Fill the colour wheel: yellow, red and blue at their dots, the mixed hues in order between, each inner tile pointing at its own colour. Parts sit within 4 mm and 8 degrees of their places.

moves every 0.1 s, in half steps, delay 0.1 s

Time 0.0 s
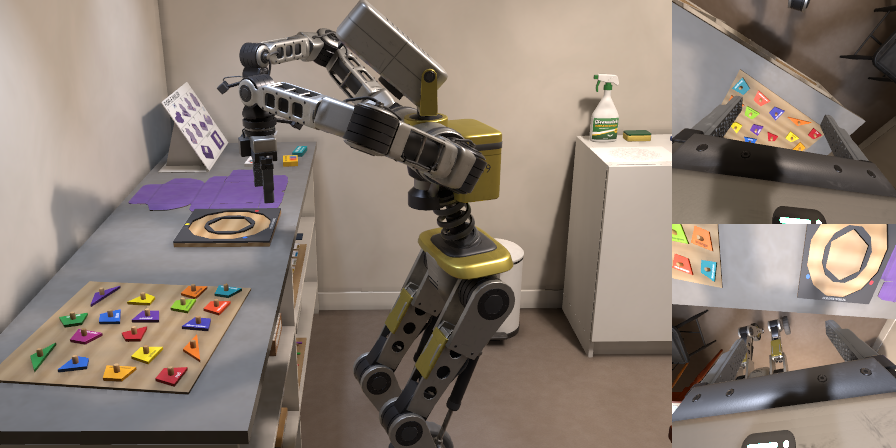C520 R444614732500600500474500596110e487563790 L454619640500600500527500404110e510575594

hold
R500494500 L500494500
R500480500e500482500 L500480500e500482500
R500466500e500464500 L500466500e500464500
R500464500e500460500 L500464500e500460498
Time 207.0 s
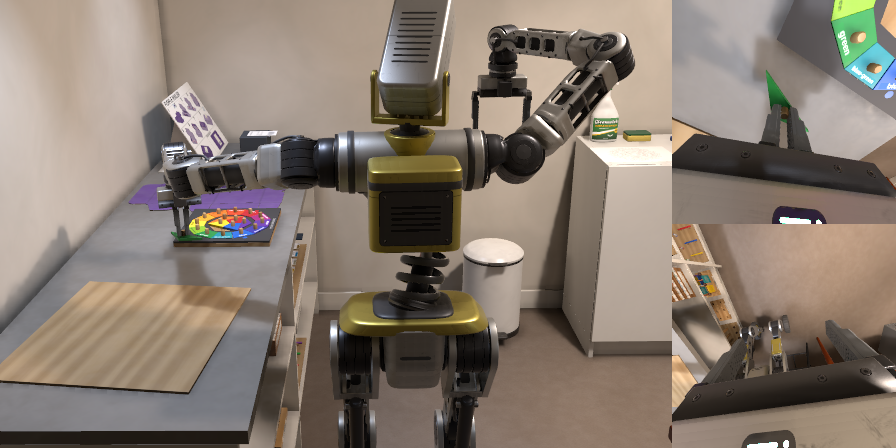C520 R594606715500600500600500499110e638556658 L389676731502600494596500527011e411617666

L503500508502496500500
hold
hold
B502500499
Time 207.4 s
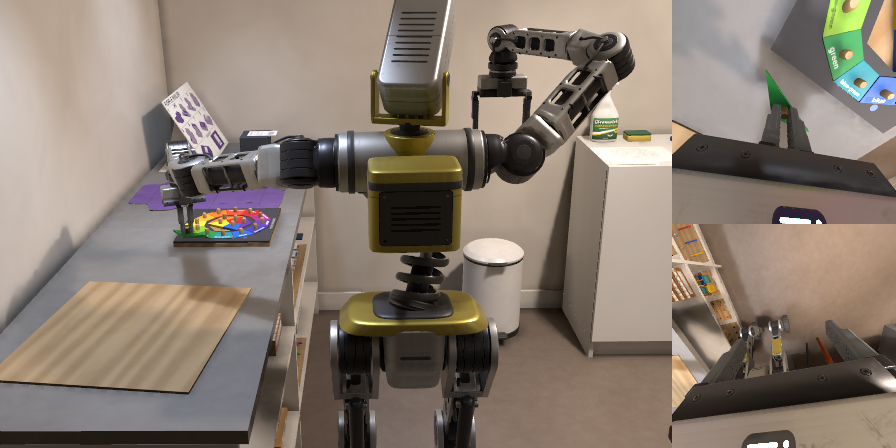C520 R594606715500600500600500499110e638556658 L390676734501600495595500532011e413617669

B510500490
B524499475
L503502506 B536499462
R504504504 B539499460
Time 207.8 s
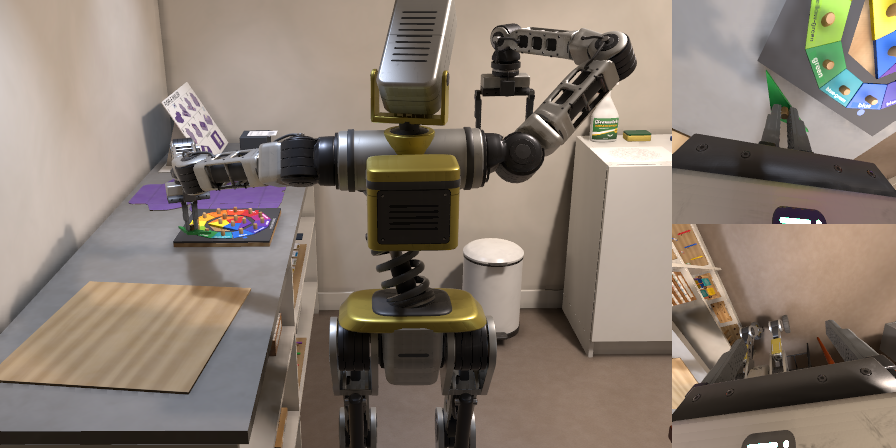C520 R597606717500600500600500495110e640556659 L394676743502600496596500528011e414617677

B530499468
L496498496 B514499485
R498496496 L497496494
hold
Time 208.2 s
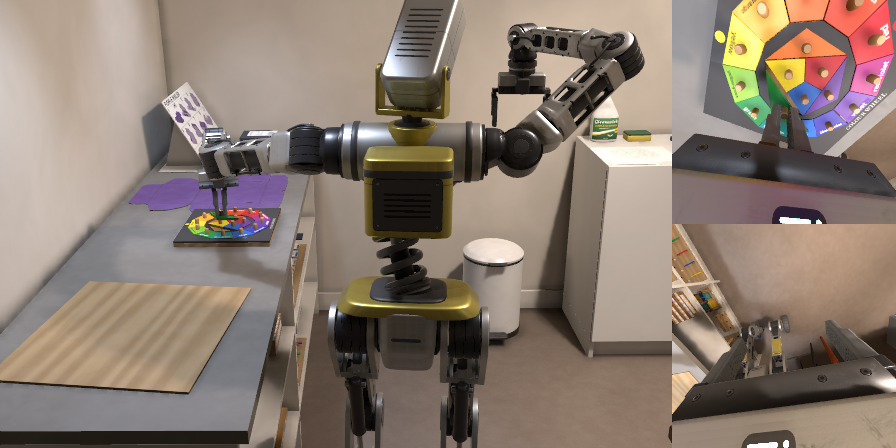C520 R608607725500600500599500486110e644556662 L409676770501600494598501519011e422617702

hold
hold
L500500500
hold
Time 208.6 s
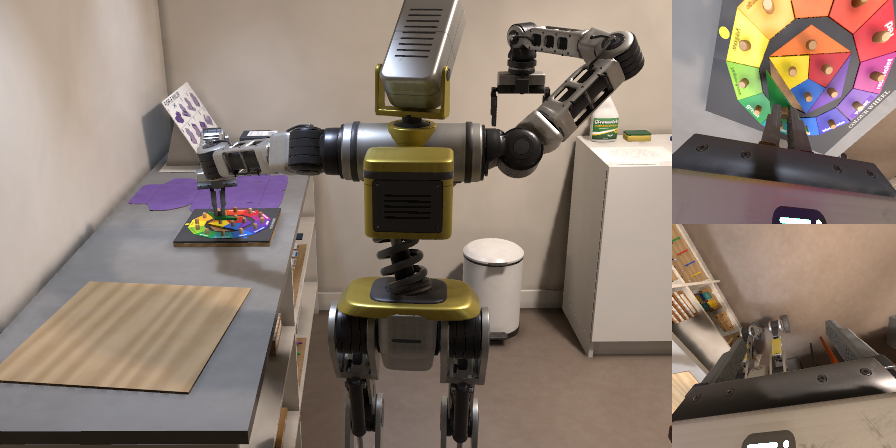C520 R607606724500600500599500486110e644556662 L408676768501600495598500519011e421617700

hold
hold
L497512506
L495524510
L495530510
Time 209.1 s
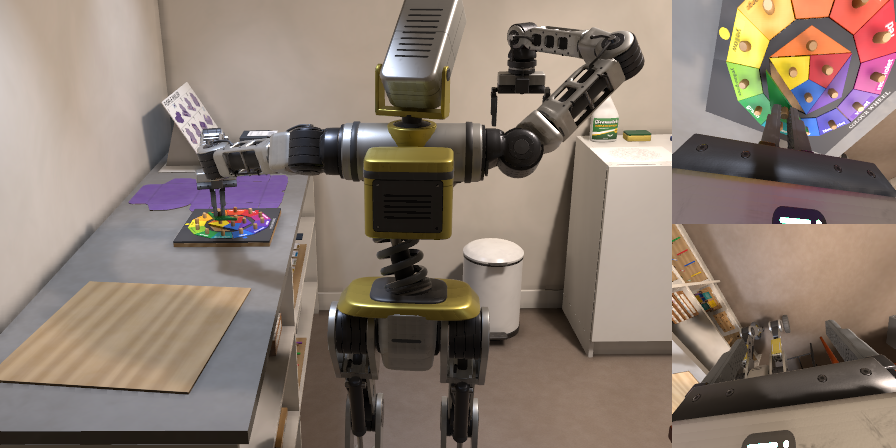C520 R607606724500600500599500486110e644556662 L407677768501600495598500519011e422617701

L497530506
L498520502
hold
L500502500
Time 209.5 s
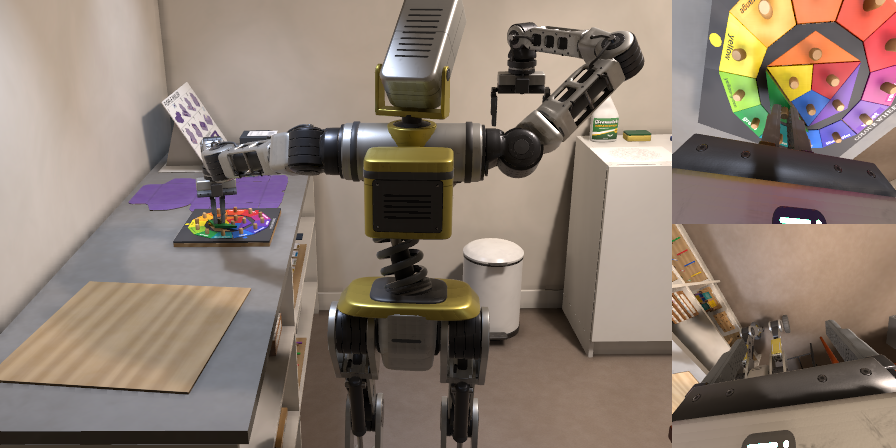C520 R607606724500600500599500486110e644556662 L407683770501600495598500519011e425619704

hold
L500500500
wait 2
L500504500
L502508500
L502512500
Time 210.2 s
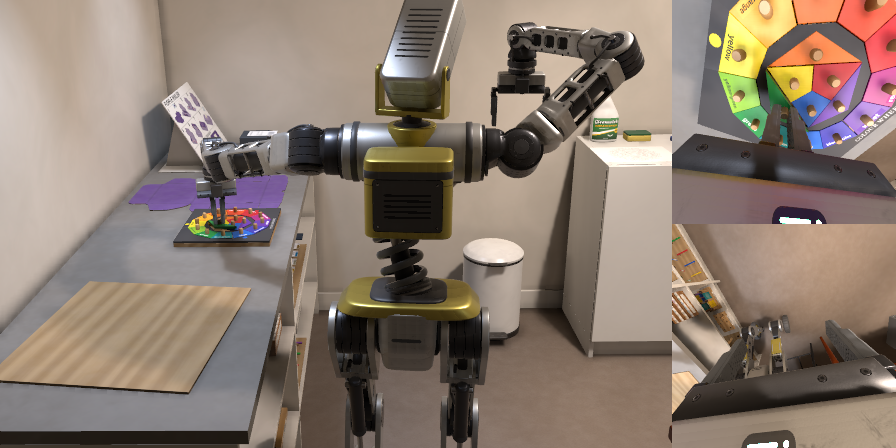C520 R607606724500600500599500486110e644556662 L406683770501600495598500519011e425619704

L500514500
L500510500
L502506502
hold
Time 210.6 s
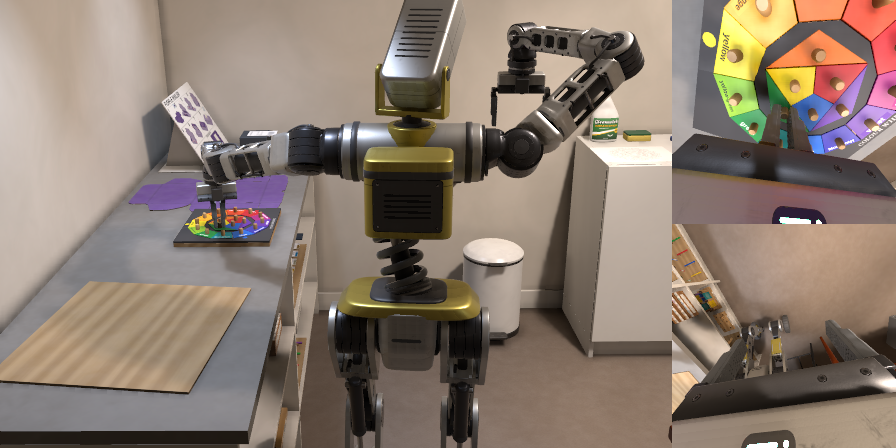C520 R607606724500600500599500486110e644556662 L407686770501600495598500519011e426620704

hold
L500502500
hold
L500502500500498500517
hold
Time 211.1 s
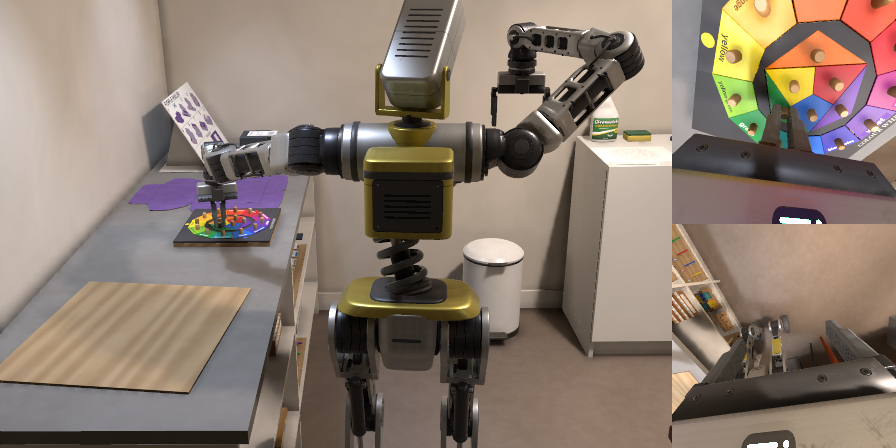C520 R607606724500600500599500486110e644556662 L407686770501600495598500519013e426620704

L500502500500500500500
hold
L500496500
L500482500
L500462500
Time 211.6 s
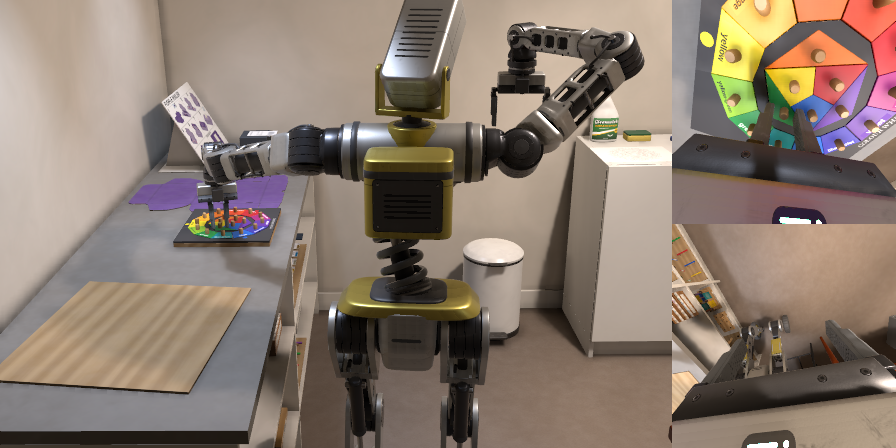C520 R607606724500600500599500486110e644556662 L407686770501600495598500520028e426620704

L504440498
L508426497500500500538
L524420496
L541420494
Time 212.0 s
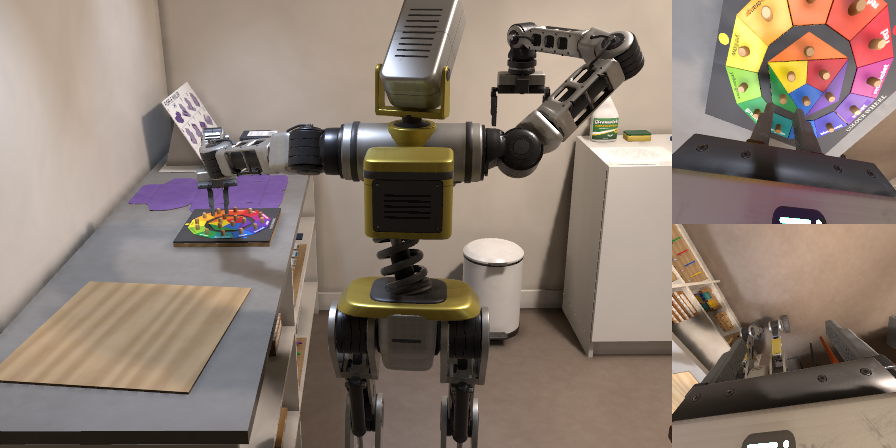C520 R607606724500600500599500486110e644556662 L408674770501600495598500520029e422616702

L551428491
L553440491
L545458492
L535470493
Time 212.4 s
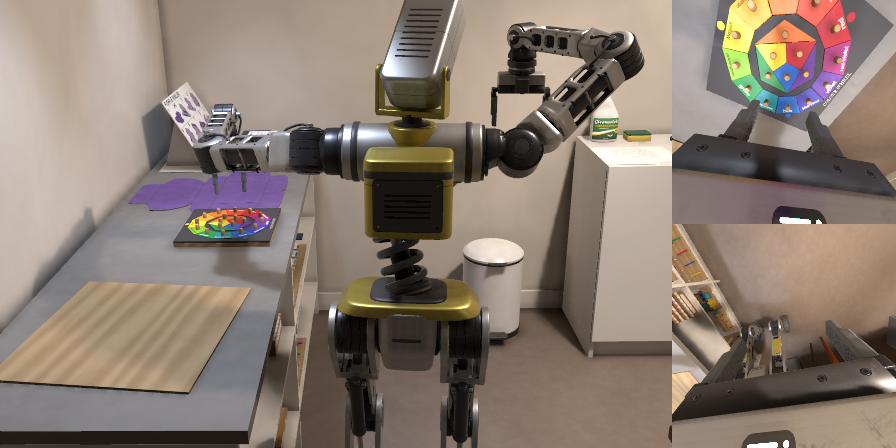C520 R607606724500600500599500486110e644556662 L418658768501600495598500520066e419612699

L520484496
L508494499
L504500500
L502500500
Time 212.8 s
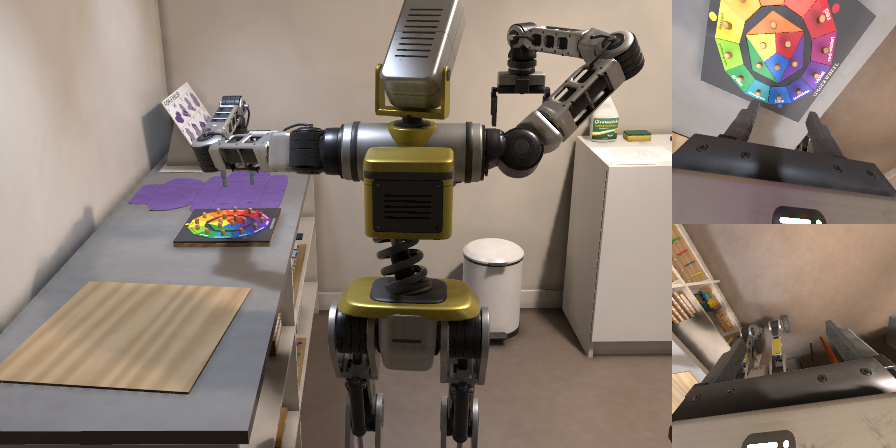C520 R607606724500600500599500486110e644556662 L423654767501600495598500520066e419611699

hold
hold
hold
hold
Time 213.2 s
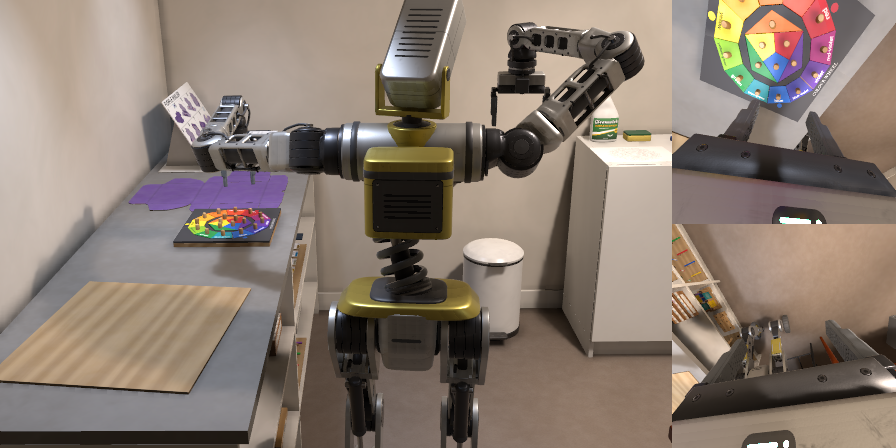C520 R607606724500600500599500486110e644556662 L423654767501600495598500520066e419611699

hold
hold
hold
hold
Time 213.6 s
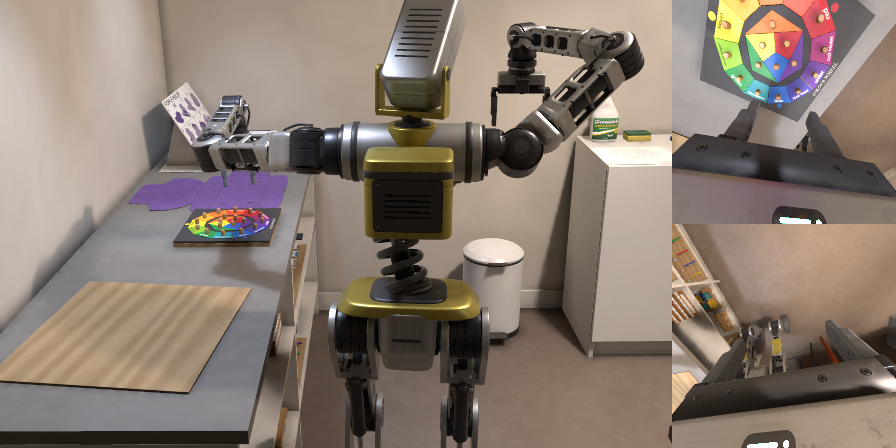C520 R607606724500600500599500486110e644556662 L423654767501600495598500520066e419611699

done
